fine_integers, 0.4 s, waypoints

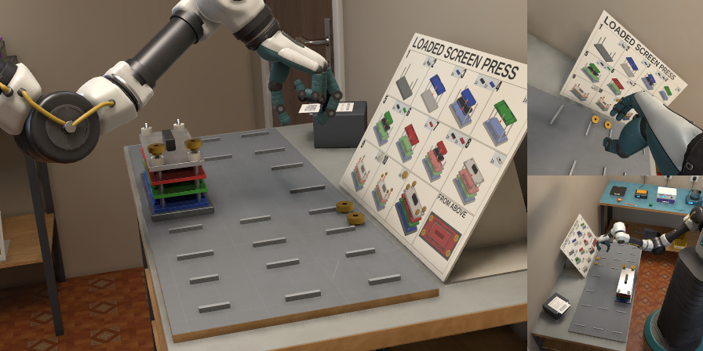R 567 -385 1039, 0 0 -100, 77 -64 0, 41, tips 15 19 124, 24 75 126, 6 74 125, -10 40 66, -21 39 60. Base. Camera -252 -1183 1327, 64 70 -32, 72 -69 -7
56673,-38511,103865,-28427,-13299,14,4106,1501,1865,12432,2400,7505,12560,599,7438,12532,-984,4037,6599,-2131,3875,5970,0,0,0

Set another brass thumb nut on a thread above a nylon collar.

58365,-46359,100367,-28571,-13222,19,4087,1509,1840,12433,2397,7515,12559,595,7435,12535,-987,4036,6608,-2065,3888,5915,1,-15,0
